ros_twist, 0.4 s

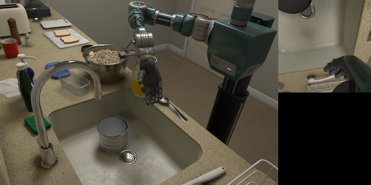R 499 -19 348, 64 76 -10, -36 19 -91, 88, tips 15 -5 124, 21 98 126, 4 99 125, -12 99 122, -28 99 105. Camera 942 525 824, -50 -66 -56, -82 57 7

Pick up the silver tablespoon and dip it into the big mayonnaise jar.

twist: {linear: {x: -0.080, y: 0.003, z: -0.041}, angular: {x: -0.36, y: 0.54, z: -0.14}}
gripper: {position: 0.054}
thumb: {thumb_x: 0.000, thumb_y: 0.041, thumb_z: 0.000}
index: {index_x: 0.000, index_y: -0.037, index_z: 0.000}
middle: {middle_x: 0.000, middle_y: -0.036, middle_z: 0.000}
ring: {ring_x: 0.000, ring_y: -0.037, ring_z: 0.000}
little: {little_x: 0.002, little_y: -0.029, little_z: 0.006}
